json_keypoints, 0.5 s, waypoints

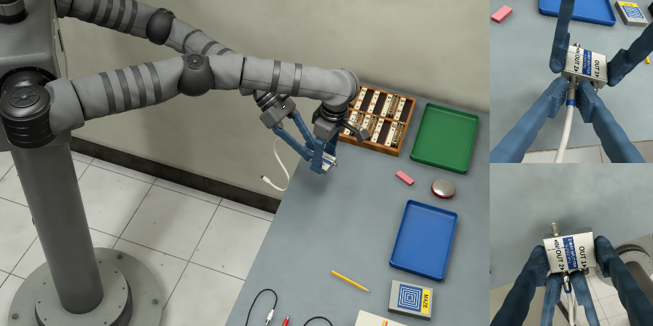R 717 -220 925, -3 2 -100, -71 -70 1, 54. L 698 -182 912, 53 -64 -56, -70 -70 14, 10. Camera 243 -1366 2241, 15 66 -74, 98 -21 2
{"right": {"points": [721.3, -223.0, 1044.8, 743.7, -194.6, 924.6, 691.1, -246.0, 925.2]}, "left": {"points": [634.7, -105.3, 979.4, 687.2, -193.0, 914.6, 708.6, -171.6, 910.3]}}

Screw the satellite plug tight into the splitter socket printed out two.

{"right": {"points": [721.4, -223.7, 1045.8, 740.7, -198.0, 925.9, 695.1, -242.5, 925.9]}, "left": {"points": [600.2, -137.6, 963.1, 693.4, -186.4, 903.8, 708.2, -174.1, 923.1]}}
